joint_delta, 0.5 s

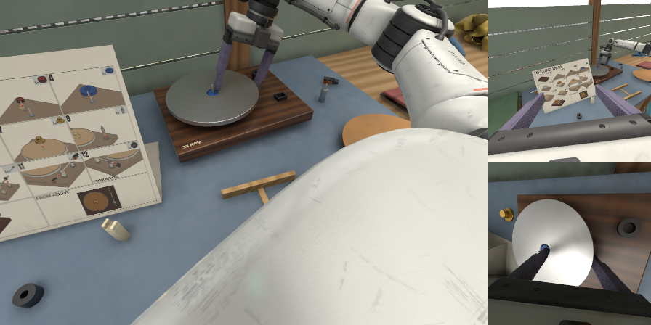R joints 85 63 -73 65 -79 91 25, 540 -437 80, 13 32 -94, -34 -88 -35, 106. L joints 27 56 49 132 -65 98 9, 328 279 348, 65 -67 -35, -71 -70 3, 128. Torso joints 277. Base. Head -45 50. Camera 125 -55 422, 46 -45 -77, -70 -71 0

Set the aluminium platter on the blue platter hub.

R512501505497502515500499 L500499502500501501500500 B500500500 E498501
